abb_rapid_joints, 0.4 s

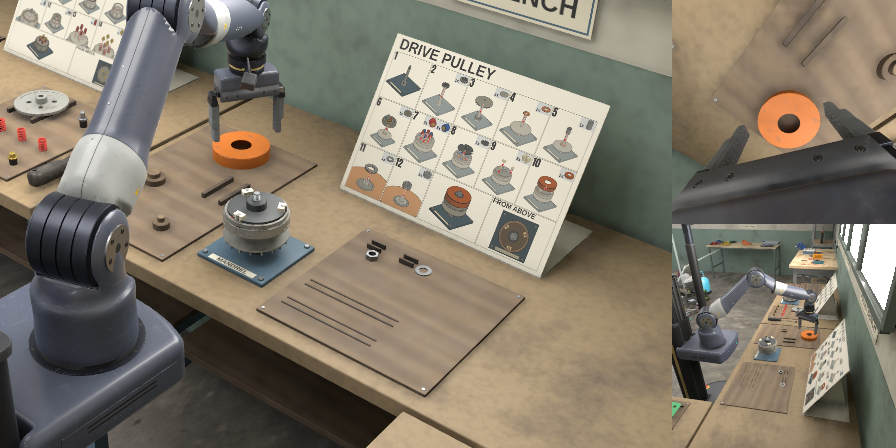R joints -20 57 50 0 74 139, 625 200 69, -1 -1 -100, -88 48 0, 110. Torso joints 447. Base. Camera -681 -969 1000, 68 49 -54, 61 -79 5
MoveAbsJ [-19.9,57.1,49.9,-0.4,73.6,138.6], vmax, fine, tool0;
g_MoveTo 110.0;
Set_torso [446.8];
Set_base [0.0,0.0,0.0];

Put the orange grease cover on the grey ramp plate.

MoveAbsJ [-20.0,58.8,50.4,-0.4,71.1,138.6], vmax, fine, tool0;
Set_base [0.0,-0.1,0.0];
